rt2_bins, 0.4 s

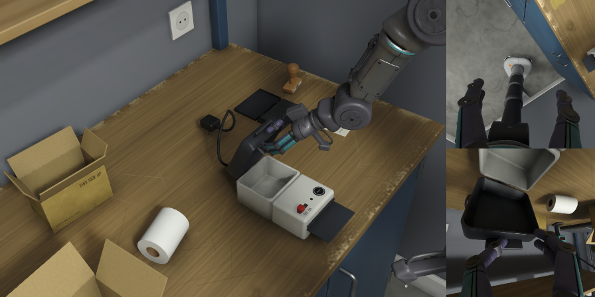R 377 -479 181, 76 -30 -57, 28 95 -12, 32, tips 0 -22 96, 8 22 97, -8 21 97. L 275 -19 350, 0 0 -100, 0 -100 0, 83, tips 0 50 96, 8 -49 97, -8 -49 97. Camera 482 213 794, -2 -74 -67, -100 8 -6

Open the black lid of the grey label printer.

0 148 110 134 134 126 116 153 128 128 128 128 128 128 128 128 128 128 128 128 128 128 128 0 128 128 128 128 128 128 128 128 128
